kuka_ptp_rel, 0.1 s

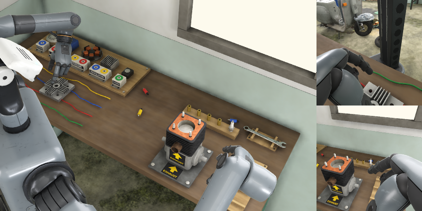R joints 22 72 6 109 111 -81 15, 513 -277 280, -27 49 -83, 88 48 0, 71, tips 16 -13 122, 29 105 124, 6 44 75, -13 40 66. L joints -28 95 13 95 128 -104 -88, 268 521 99, -45 9 -89, 9 99 5, 44, tips 17 -5 124, 27 -88 125, 6 -43 75, -13 -40 67. Torso joints 607. Base. Camera 13 -780 1219, 35 60 -72, 87 -48 2

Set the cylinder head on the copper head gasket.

R: PTP_REL {A1 -0.27, A2 0.15, A3 0.49, A4 0.14, A5 0.24, A6 -0.10, A7 0.03}
R: GRIP(70.7)
L: PTP_REL {A1 2.89, A2 -1.59, A3 -3.45, A4 -0.51, A5 -1.73, A6 0.46, A7 -0.28}
L: GRIP(44.2)
SET_torso({t1 -1.3})
